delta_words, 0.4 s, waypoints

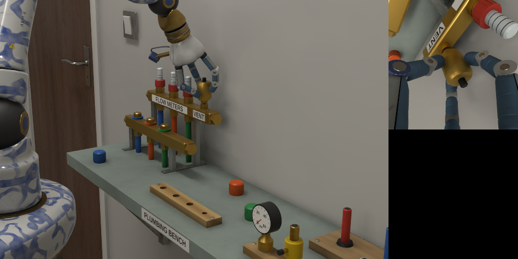R 21 321 1481, 38 89 24, 68 -44 58, 33, tips 0 -22 144, 23 13 147, -23 10 146. Base. Camera 541, 0 28 96, 100 0 0

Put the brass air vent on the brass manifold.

R right 2 down 3 away 2 tipaway 21 cw 47 tipleft 13 close 15t500509497i480494492m516492493 B500500500
